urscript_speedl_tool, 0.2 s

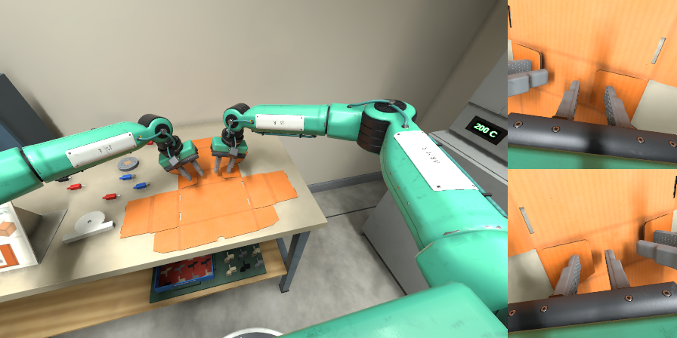R -111 497 522, -31 95 -8, -91 -32 -26, 35. L -205 497 497, 31 95 9, -91 32 -26, 34. Base. Camera 527, 0 69 73, 100 0 0

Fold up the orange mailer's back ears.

speedl(in_tool([0.060, -0.076, -0.160, 0.39, 0.00, -0.01]), a=5) # right
rq_move(167) # right
speedl(in_tool([0.059, 0.078, -0.161, -0.40, 0.02, 0.00]), a=5) # left
rq_move(167) # left
set_base([0.000, 0.000, 0.00])
